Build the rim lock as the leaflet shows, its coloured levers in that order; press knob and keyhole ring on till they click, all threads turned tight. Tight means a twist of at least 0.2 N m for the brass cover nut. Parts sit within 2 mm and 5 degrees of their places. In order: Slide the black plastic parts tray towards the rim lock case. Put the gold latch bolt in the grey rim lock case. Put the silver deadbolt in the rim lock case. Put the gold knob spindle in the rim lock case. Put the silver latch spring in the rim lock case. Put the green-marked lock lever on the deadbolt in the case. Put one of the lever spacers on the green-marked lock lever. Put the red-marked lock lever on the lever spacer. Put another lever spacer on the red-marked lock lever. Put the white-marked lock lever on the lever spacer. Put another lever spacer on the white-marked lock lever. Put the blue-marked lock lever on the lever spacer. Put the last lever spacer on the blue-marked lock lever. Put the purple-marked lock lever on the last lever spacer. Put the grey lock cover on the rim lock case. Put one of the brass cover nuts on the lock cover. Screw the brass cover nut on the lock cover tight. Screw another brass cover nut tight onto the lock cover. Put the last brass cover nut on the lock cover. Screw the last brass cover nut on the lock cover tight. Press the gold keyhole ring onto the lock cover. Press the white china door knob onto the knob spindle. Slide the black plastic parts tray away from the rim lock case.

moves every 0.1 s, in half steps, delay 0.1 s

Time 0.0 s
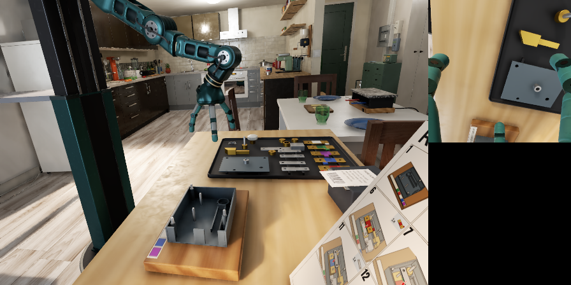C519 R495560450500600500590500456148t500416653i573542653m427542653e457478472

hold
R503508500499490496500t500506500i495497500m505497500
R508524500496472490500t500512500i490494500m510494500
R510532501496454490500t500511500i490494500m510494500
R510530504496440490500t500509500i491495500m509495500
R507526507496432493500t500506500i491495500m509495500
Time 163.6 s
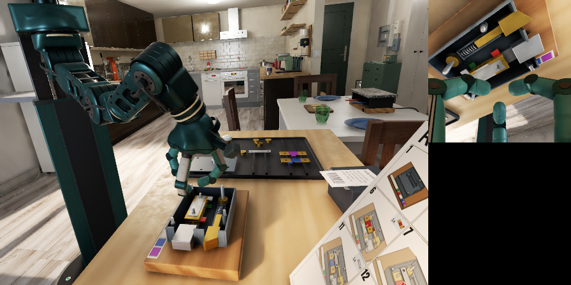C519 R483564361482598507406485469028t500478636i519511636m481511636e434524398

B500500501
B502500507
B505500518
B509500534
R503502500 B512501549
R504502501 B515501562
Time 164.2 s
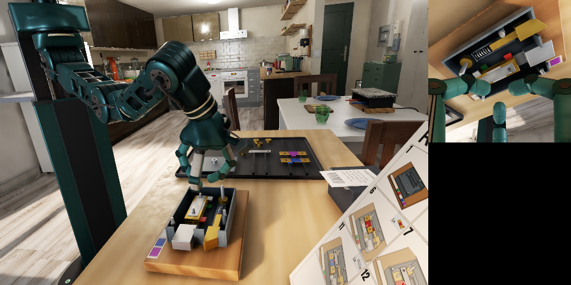C519 R493564367482598506409485462028t500478636i519511636m481511636e441524400

B518501571
R501500501 B520502579
R501500501 B521502586
B522502588
B522502586
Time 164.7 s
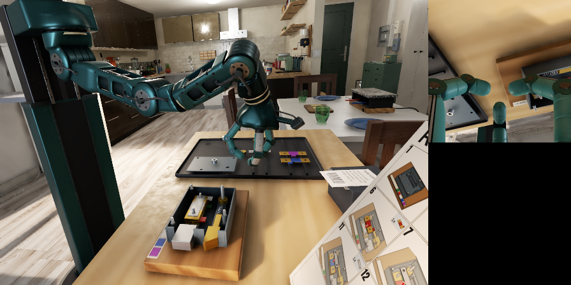C519 R523564396480598501421485440028t500478636i519511636m481511636e465524414

B521502584
B519502578
B518502568
B515502557
R499500499 B512502544
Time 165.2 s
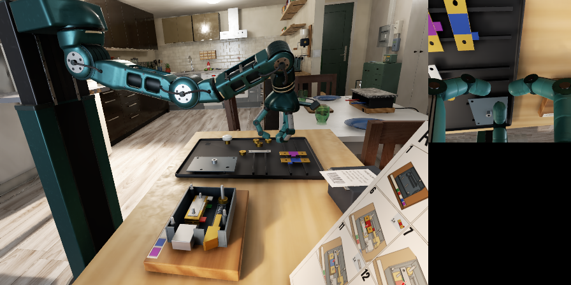C519 R544564430481598496439485423028t500478636i519511636m481511636e482524433

B508501529
R499498496 B504501513
R497498494
hold
hold
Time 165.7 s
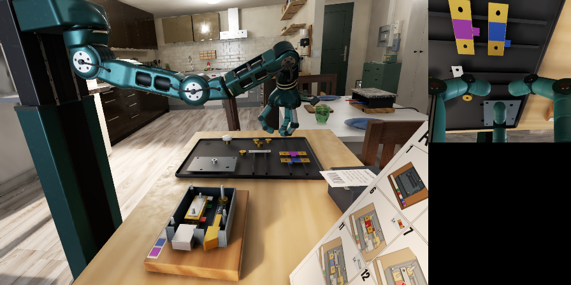C519 R547564438481598495443485419028t500478636i519511636m481511636e486524438

hold
hold
hold
hold
R517510497501502484500t500495500i504502500m496502500 B500500500
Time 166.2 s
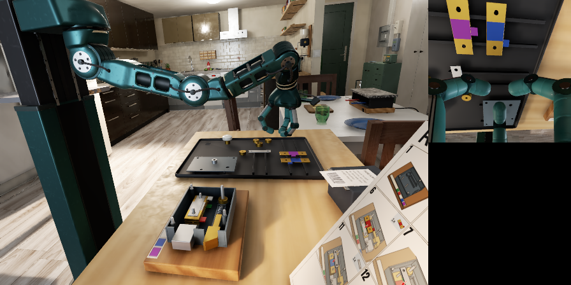C519 R547564437481598495443485419028t500478636i519511636m481511636e486524437

R537522497501504467500t500490501i509505501m491505501
R547530495501506459500t500487506i513508508m487508508
R548530496502506455500t500484514i515509515m485509515
R542526496501506459500t500483514i512507512m488507512
R532520498501504467500t500483509i515509508m485509508
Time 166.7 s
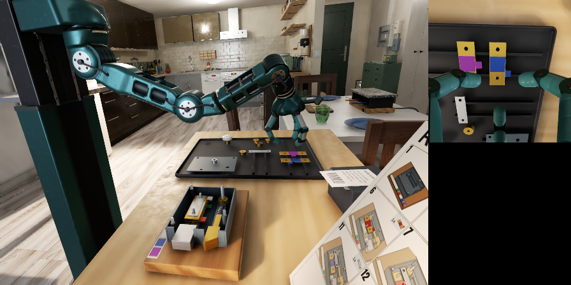C519 R559571436515599496437506422069t500457650i537521649m463522650e479539437

R518510498500502480500t500483503i515509503m485509503
hold
R500500500
hold
hold
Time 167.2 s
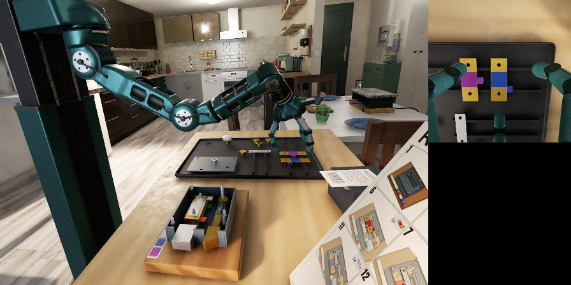C519 R561572436524597496437512423103t500440653i552530652m448530653e477543437

hold
R503494503491484497500t500507500i495497500m504497500
R507488504480468495500t500513500i490494500m509495500
R511482505473454493500i490494500m510494500
R513482504467444491500i490494498m510494500
R514484503464438491500t500508496i490494493m510494494
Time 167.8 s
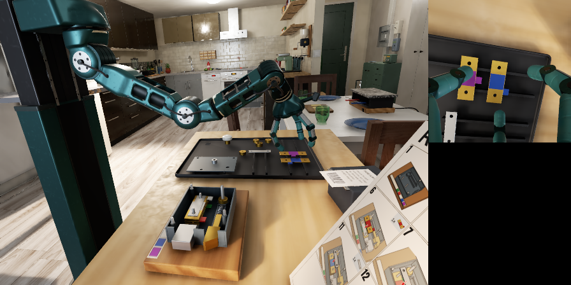C519 R563570437530595488460501408082t500452653i543525652m457525653e479540439

R517486503464436491500t500511490i490494489m510494489
R520488502466436489500t500511488i490494487m510494486
R518490501464436488500t500509489i496498493m504498493
R518492498464436488500t500502496i497498495m504498494
R518490498466436489500
